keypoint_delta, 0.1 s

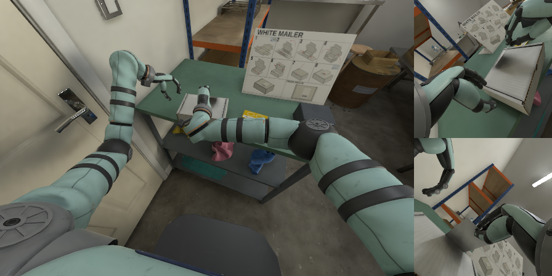R -13 352 471, 16 57 80, 7 -82 57, 0, tips 13 33 103, 18 42 104, 4 41 104. L -155 373 506, 22 97 -6, -68 11 -73, 40, tips 13 -13 104, 18 -65 105, 4 -66 106. Base. Camera 499, -2 81 59, 100 3 0

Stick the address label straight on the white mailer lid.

R498515489500503498501496503t499506498i499495497m500497498 L527496513475503509499502494t500500500i500500500m500499499 B500500500
